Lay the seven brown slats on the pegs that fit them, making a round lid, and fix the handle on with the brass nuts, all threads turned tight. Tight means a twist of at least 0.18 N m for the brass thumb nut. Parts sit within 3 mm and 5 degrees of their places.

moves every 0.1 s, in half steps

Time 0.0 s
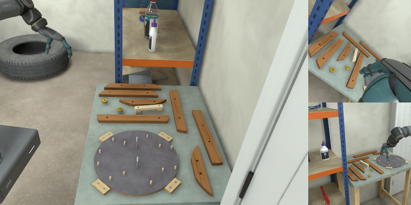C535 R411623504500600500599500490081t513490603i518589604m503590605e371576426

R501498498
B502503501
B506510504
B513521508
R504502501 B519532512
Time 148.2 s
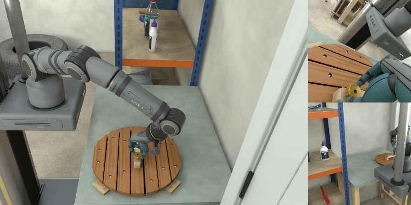C535 R499668409500600500414500551012t513522604i513555605m506538553e456593426

R500508500
R500498500
R500498500
hold
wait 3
R500500500500504500500
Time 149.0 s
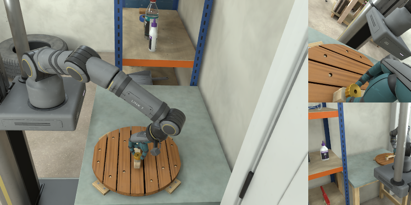C535 R499668409500600500414500551012t513522604i513554605m506538553e456593426

R500500500500512500500t500517495i503483494
R500500500500528500500
R500500500500548500500
R500500500500582500500
R502500501500614500500
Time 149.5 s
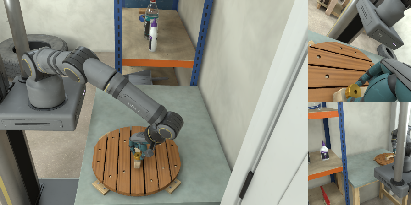C535 R499668409500600500423500564012t511522604i513554605m506538553e454593424

R502500501500636500500
R502500501501646498500t503518495
R502500501501648498500
R500498500503650500500
R500500500503650500500
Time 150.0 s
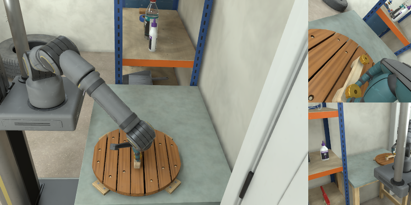C535 R500668410500600499516501599012t511522604i513554605m506538553e441582419

R500500500503650500500
R500500500500650500500
R502500501500648500500
R502500501500648500500
R500500500500648500500
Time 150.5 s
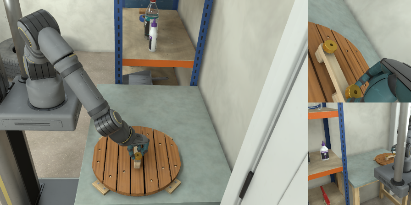C535 R500668409501600500593499537012t511521604i513554605m506538553e428567425

R499502502499646502500t504518495i502484495
R497502500500644503500e451502478
R497500500500644503500
R500498500500646500500e517520481
R502498501498646499500
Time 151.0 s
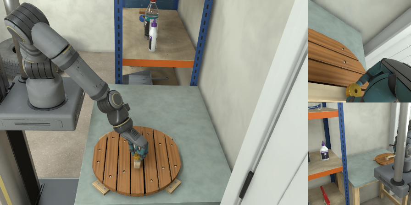C535 R499668409499600501586501449011t513523604i512556606m506538553e422565424

R502500501498648499500e575534494
R502500501498648499500
R500500503499648502500
R500500503499648502500e591564496
R500500503499648502500
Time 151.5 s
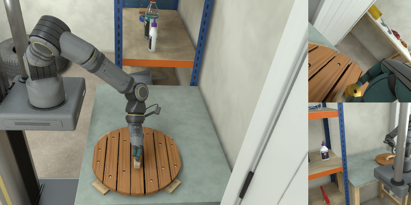C535 R499668409501600500501500400012t514522604i512555606m506538553e438573424

R500502503499648502500
R502502501499648502500
R502500501500648503500
R500500500502648501500
R500502500500648500500
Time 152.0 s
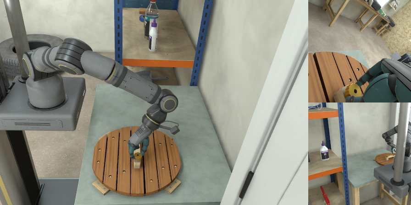C535 R499668409500600500410500456012t513522604i512555606m506538553e451588424

R500502500500648500500e514568478
R500502500500648500500
R500500500500650500500
R500502500500650500500e459532451
R500500500500644500500e439526438
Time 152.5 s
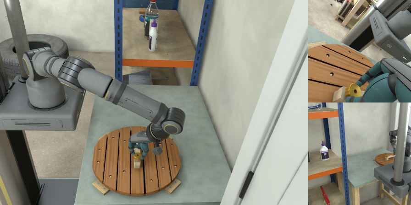C535 R499668409500600499416500554012t513522604i513555606m506538553e451598418

R500500500502608501500
R498500499503564500500
hold
hold
R500500500498500499500
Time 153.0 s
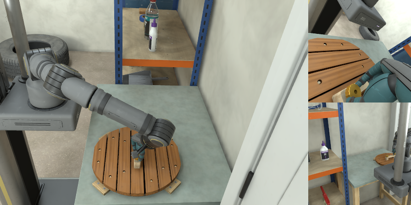C535 R499668409499600501451499587012t512522604i513554605m506538553e444600412

hold
R500498500500500500500
hold
hold
hold
R500498500500500500500
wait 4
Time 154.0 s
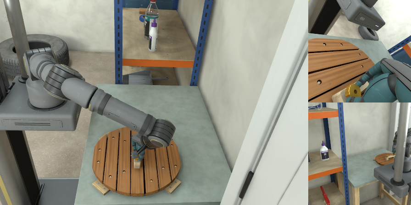C535 R499668409499600501451498587012t513522604i513554606m506538553e444601412

R499500502498498499500e502490504
Re506482509
Rt501514496i502487496
R500500500498496499500t501505499i501496499e509484512
R498502499498490499500t500499500i500501500
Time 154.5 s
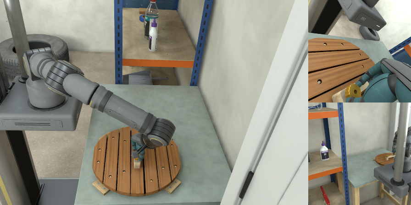C535 R499668409500600500450500587013t513521604i513555606m506538553e445598413

R498502499498472499500t500499500i500502500
R500502500500448500500t500498500i500502500
R500502500500412500500t500498500i500502500
R502502501500382500500t500495500i500506500m500500501
R502500501500360500500t500496500i500505500m500499504
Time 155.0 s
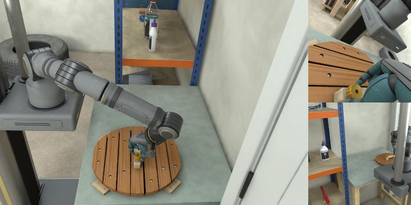C535 R499669409501600500415500552019t512517605i512560606m506538553e450599417

R502498501499352502500t500498500m500500505
R503498500499348502500i500501500m500500505
R501498498499348502500t500501500m500500505
R501498498500348500500
R500498500500348500500m500499504
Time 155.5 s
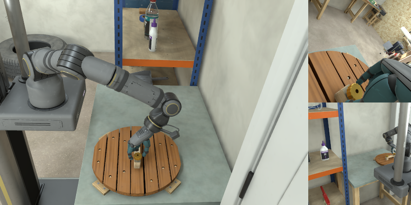C535 R499669409500600500408500462020t512517604i512562606m506537560e452590422

R502498501500348500500
R500498503500348500500e434426500
R500500503500348500500
R499500504500348500500
R499500504500348500500e408438498
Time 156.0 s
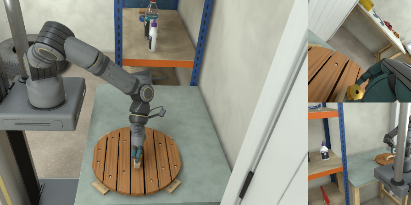C535 R500669409500600500498500400020t512517604i512562606m506537563e439575423

R498500503500348500500
R498500503500348500500
R498500503500348500500e415472496
R498500503500354500500
R499502502500360500500
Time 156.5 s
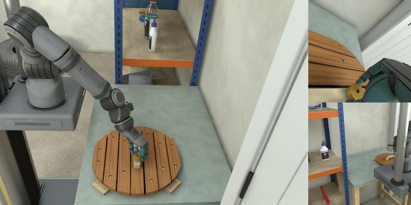C535 R499669410499600500580500439020t512517604i512562606m506537563e422567423

R501500498500360497500
R504496498501358496500e547494528
R503494500501352498500
R497496500502350501500
R493500500500348503500
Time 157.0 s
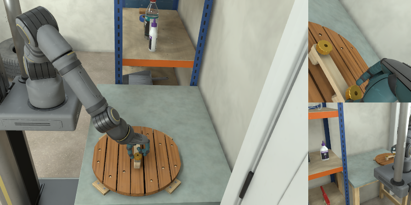C535 R500669410501600499594499534020t513517605i512562606m506537563e428567425

R494502498500348503500
R496502499500348503500
R497502500500348503500
R497502500500348503500
R498500499500348503500
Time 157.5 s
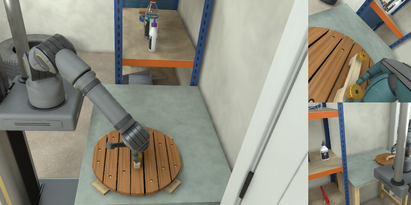C535 R499669409501600500506500600020t512517605i512562606m506537563e440582418

R500500500500350503500
R500498500499350502500
R502498501500362500500
R502498501500380500500
R503498502502396501500
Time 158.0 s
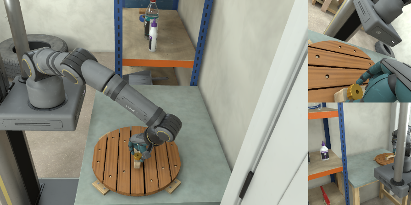C535 R499669409501600500422500563020t512517605i512562606m506537563e454593423

R502500501499418502500e513508510
R502500501499446502500
hold
hold
hold
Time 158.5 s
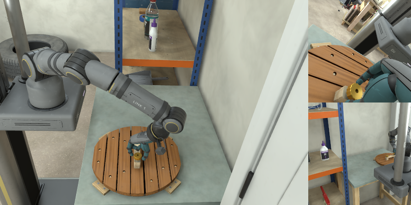C535 R499669409500600500407500537020t512517605i512562606m506537563e456594424

hold
R500498500500506500500t500502500i500496500
R500496500500512500500t500508500i500491500
R500496500500528500500
R499498502500548500500t501506499i501493498m500500499
R499500502500582500500t501512497i502488496m500500497
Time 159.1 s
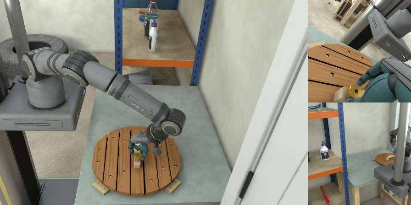C535 R499669409500600500414500552013t512521605i513556606m506537562e455595423

R499500502500610500500t502518494i503482493
R498498499500632500500i503484495m500500497
R500498500501640498500t503519494m500500497
R500498500501644498500t505518495i502485495
R500498500501646498500m500500497
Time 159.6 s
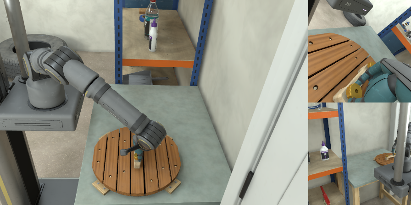C535 R499669409500600499476501597011t510522604i514554605m506537558e445590417

R499496502500646500500
R499498502502646501500
R499498502502646501500t506518495m500500498
R499498502501646498500
R499498502500646500500
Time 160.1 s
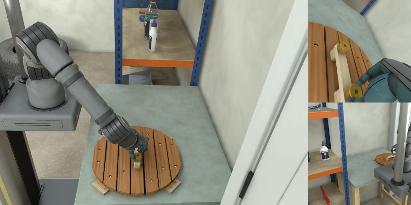C535 R500669409500600500576500565011t512522604i513554605m506537555e429574418

R499498502500646500500m500501498
R499498502500644500500
R498498503500644500500
R498498503499644502500
R499498504499644502500
